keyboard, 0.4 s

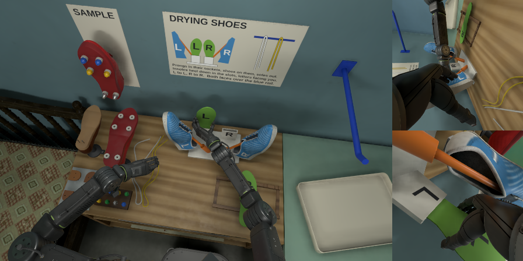R 47 1041 601, 16 9 98, -99 5 15, 67, tips 14 -1 105, 17 78 106, 4 80 105, -11 82 102, -23 79 90. L -207 991 366, -1 77 64, -100 0 -2, 81, tips 13 10 103, 17 -87 105, 4 -90 105, -10 -90 102, -23 -88 85. Base. Camera 1953, 0 88 47, 100 -1 0

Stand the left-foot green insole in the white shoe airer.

R> f5 x15
